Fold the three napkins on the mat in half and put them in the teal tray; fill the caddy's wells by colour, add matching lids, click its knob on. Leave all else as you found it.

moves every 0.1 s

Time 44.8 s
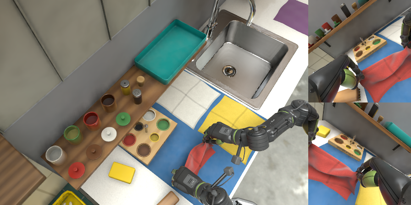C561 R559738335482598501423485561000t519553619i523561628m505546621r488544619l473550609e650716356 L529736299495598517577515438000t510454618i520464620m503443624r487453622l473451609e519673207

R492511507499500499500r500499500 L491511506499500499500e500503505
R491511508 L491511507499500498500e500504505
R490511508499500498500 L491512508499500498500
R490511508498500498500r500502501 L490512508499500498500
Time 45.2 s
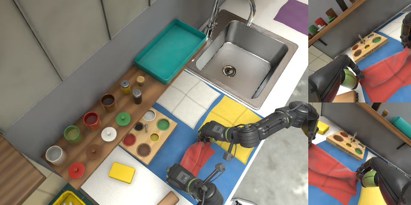C561 R554744339485599499422489562000t519553619i523561628m505546621r488543620l473550609e649717356 L525742302498599515578511438000t510454618i520464620m503443624r487453622l473451609e519675210

R490510508498500498500 L490512507498500498500
R491510508498500498500 L490512507498500498500
R491510507498500498500r500499499 L491512507498500497500
R492510507498501497500 L491511507498500497500
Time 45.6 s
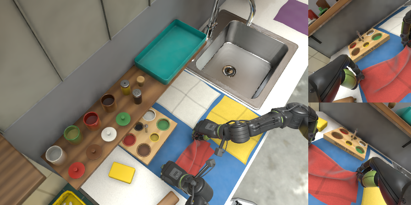C561 R551748342488599496422493562000t519553619i523561628m505546621r488545620l473550609e646718354 L521747305501599512578506438000t510454618i520464620m503443624r487453622l473451609e519678213

R492508506498500497500 L492509506498500498500
R493507506498500498500 L493509505499500498500
R494506505499500498500 L494508505499500498500
R496505503499500499500 L495505504499500498500
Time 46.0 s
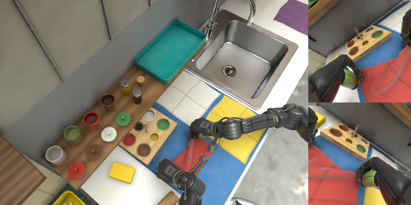C561 R547752345493600493422498562000t519553619i523561628m505546621r488544619l473550609e643718353 L518752308505599509578502438000t510454618i520464620m503443624r487453622l473451609e519680215

R497503502499500499500e496497500 L497503502499500499500
R498501502 L499502501
L500501500
hold
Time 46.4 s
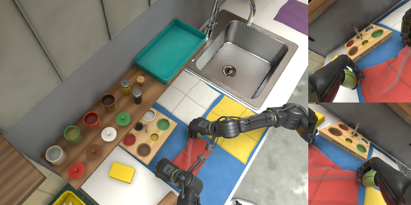C561 R546753346494599492422500562000t519553619i523561628m505546621r488544619l473550609e642717353 L517753309506599508578501438000t510454618i520464620m503443624r487453622l473451609e520681217

R501499499
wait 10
Ri496469486m500498499 Lt508483492i498510494
Rt500516491i496475490m500501501r500503501l499502500 Lt507488496i499503498m501505498r500498500l499497500
Rt498499500i498486495m500507503r500509502l500505500 Lt505500503i501491503m501502500r500493500l498492501
Rt496485504i497495497m500511504r499512502l500508500 Lt505509506i502482505m500500501r500492500l499493500
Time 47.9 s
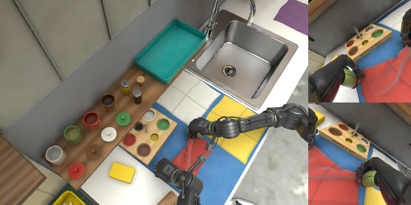C561 R546753346493600492422500562000t519551620i524561627m504548622r488550621l472553609e642717353 L517753309506599508578501438000t511453619i521458622m504442625r487449621l471446610e520681217

Rt495483505i496496498m500511504r500510501l500507500 Lt505511506i501481505r500492500l501494500
Rt495482506i497495498m499511504l500505500 Lt506513506i500486504l501495499
Rt496484503i498499498m499510502r500505500l500505500 Lt506514504i500489502m500498500r500494500l500494500
Rt499492501i500502500m500504500 Lt501505500r500496500l500495500
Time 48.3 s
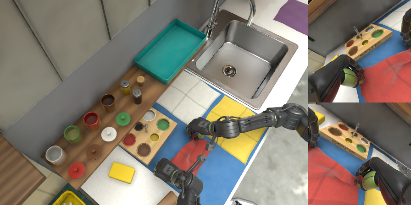C561 R546753346493600492422500562014t514531625i520557624m504562626r488559621l472561609e642717353 L517753309506599508578501438011t517468625i521442626m504441625r487441621l472439609e520681217

R500499500t500499499m500500499 L500498499t499501499
Rt501504499i501502501l500501500 Lt498498499
Rt501501499i500504500m500501500r500503500l500503500 Lt499502500i500497500m500497500r500497500l500497500
R500498499l500503500
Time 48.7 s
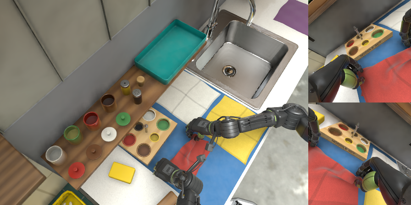C561 R546753346494600492422500562015t515532624i521561625m504562625r487562621l472564609e642717353 L516753309506599508578501438015t515468624i521439625m504438625r487438621l472436609e520681217

Lt500502500
hold
Rt500497500i500503500m500503500r500503500l500503500 Lt500503500i500496500m500497500r500497500l500497500
R501498500 L501498499
hold
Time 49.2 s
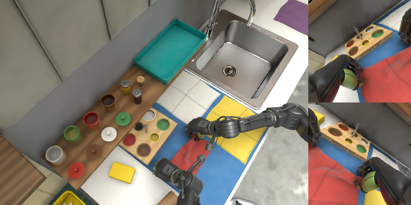C561 R546753346494600492422500562021t515529624i521565625m504565626r487565621l472567609e642717353 L516753309506599508578501438021t515471625i521435625m504435625r487434621l472433609e520681216

hold
R501498499t500497500i500502500m500503500r500503500l500503500 L501498500t500503500i500498500m500498500r500497500l500497500
R501496499 L501496499
R501494499t500496500i500504500m500504500r500504500l500504500 L501493499t500504500i500496500m500496500r500496500l500496500
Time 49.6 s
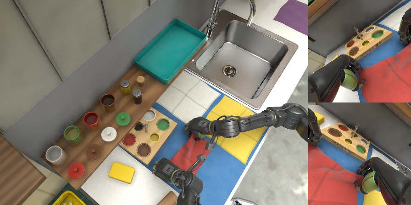C561 R546752346493599492422500562027t515526624i521567625m504568626r487569621l472570609e642717353 L517752309506599508578501438027t515474625i521433625m504433625r487431621l472429609e520680216

R501491499 L501490499e501491502
R501488499t500496500i500504500m500504500r500504500l500504500 L501488498t500504500i500496500m500496500r500496500l500496500e501490502
R501486500i500503500 L502487498e500494499
R501484500t501496500i500503500m500503500r500503500l500504500 L502485498t500504500i500497500m500497500r500497500l500497500
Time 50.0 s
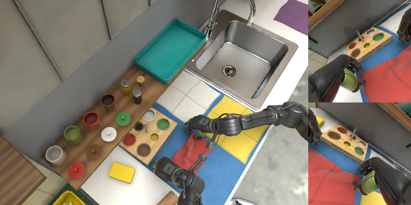C561 R546747346493599493422499562035t514522624i521572625m504572626r487573621l472575609e641715354 L517747309506599508578501438035t515478624i521428625m503428626r487427621l472425609e520677216

R505486498i500502500 L503487495
R509486496t500497500i500503500m500503500r500503500l500503500 L505486492t500503500i500497500m501497500r500498500l500497500
R513484495i500502500m500502500r500502500 L508483489
R517483493t500497500i500503500m500502500r500503500l500502500 L511482487t500503500i500497500m500497500r500497500l500497500
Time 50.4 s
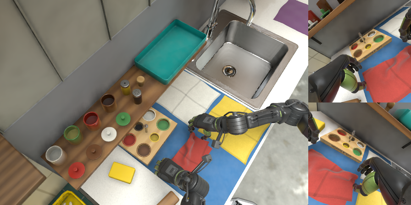C561 R550741345493599493422499562041t515519624i521575625m504575626r487576621l472578609e643713356 L519740305506599509578501438041t514481624i521425625m504425626r487425621l472422609e519674212

R518483492 L511484485
R517485492t500497500i500502500m500502499r500502500l500502500 L511485486t501503500i500498500m500498500r500497500l500498500
R514489493 L508489489499500499500
R510493495m500502500 L506492493
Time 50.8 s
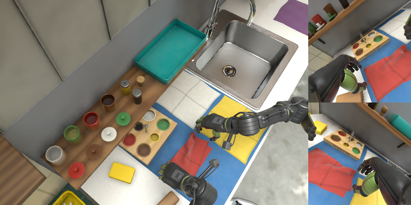C561 R557736342493599493422499562046t515516624i521577625m504577625r487578621l472580609e647711358 L523735300506599508578500438047t515484624i521423625m504423626r487422621l472420609e519671207

R505496498 L503496496
hold
hold
hold
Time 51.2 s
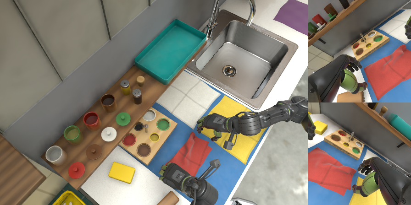C561 R557735342493599492422500562047t515516624i521577625m504578625r487578621l472580609e648711358 L523735299506600508578500438047t515484624i521423625m504423626r487422621l472420609e519670207

R502503496499500499500
R503508494499500498500
R504515491498500497500
R504520489497500496500
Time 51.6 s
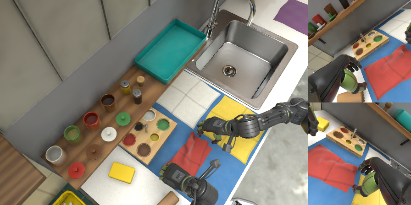C561 R558739339496599490422503562047t515516624i521577625m504578625r487578621l472580609e647713357 L523735299506600508578500438047t515484624i521423625m504423626r487422621l472420609e519670207

R505524488497500496500e498507496
R505524488497501496500
R504520491498501497500
R503516493499500497500
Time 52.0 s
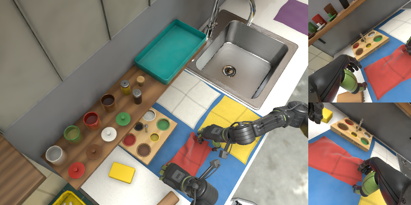C561 R560749335502599486423510563047t515516624i521577625m504578625r487578621l472580609e647716355 L523735299506600508578500438047t515484624i521423625m504423626r487422621l472420609e519670207

R502511496
R501508498
R501506499
R501505500
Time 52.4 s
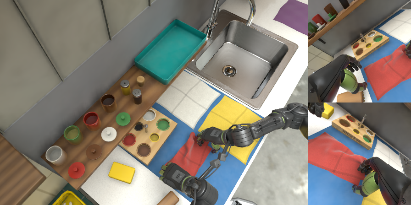C561 R561754334504599486423512563047t515516624i521577625m504578625r487578621l472580609e647718354 L523735299506600508578500438047t515484624i521423625m504423626r487422621l472420609e519670207

R501503500
R501502499
hold
R502500497
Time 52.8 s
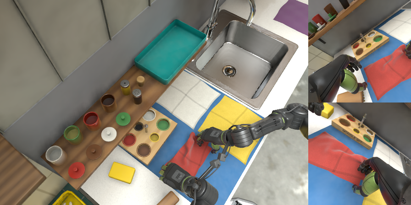C561 R561755334503599486423511563047t515516624i521577625m504578625r487578621l472580609e648719354 L523735299506600508578500438047t515484624i521423625m504423626r487422621l472420609e519670207

R503500496499500500500
R504500495
R505500493
R506500492m501499500
